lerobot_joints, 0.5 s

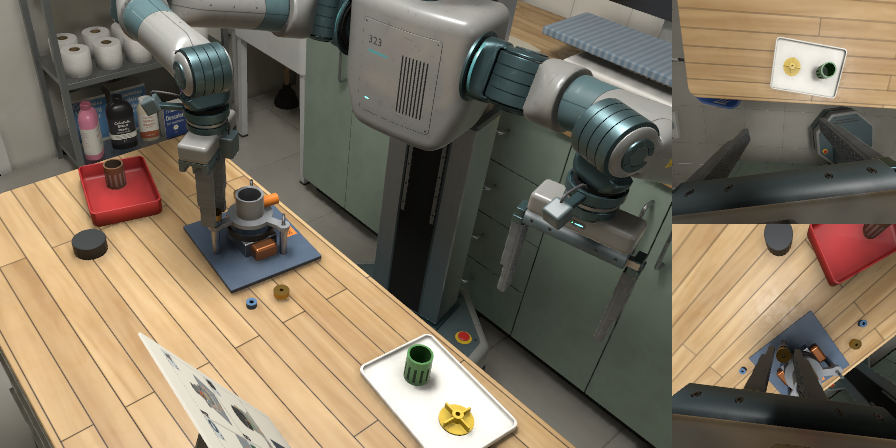R joints 104 18 -94 91 -77 90 -43, 610 -29 102, 0 -1 -100, -90 -44 0, 35. L joints 111 75 -88 102 100 -110 29, 500 519 167, 0 0 -100, 0 -100 0, 128. Torso joints 618. Camera 1188 658 777, -63 -47 -62, -63 78 5
{"right_j1.pos": 104.2, "right_j2.pos": 18.0, "right_j3.pos": -93.9, "right_j4.pos": 91.2, "right_j5.pos": -76.9, "right_j6.pos": 90.5, "right_j7.pos": -43.4, "right_grip.pos": 27, "left_j1.pos": 110.8, "left_j2.pos": 74.6, "left_j3.pos": -87.9, "left_j4.pos": 101.9, "left_j5.pos": 100.5, "left_j6.pos": -110.0, "left_j7.pos": 29.3, "left_grip.pos": 100, "t1.pos": 618.3}

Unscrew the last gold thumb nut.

{"right_j1.pos": 108.6, "right_j2.pos": 17.4, "right_j3.pos": -100.7, "right_j4.pos": 91.0, "right_j5.pos": -72.4, "right_j6.pos": 85.1, "right_j7.pos": 31.2, "right_grip.pos": 27, "left_j1.pos": 110.7, "left_j2.pos": 74.6, "left_j3.pos": -87.9, "left_j4.pos": 102.0, "left_j5.pos": 100.4, "left_j6.pos": -109.9, "left_j7.pos": 29.3, "left_grip.pos": 100, "t1.pos": 619.1}
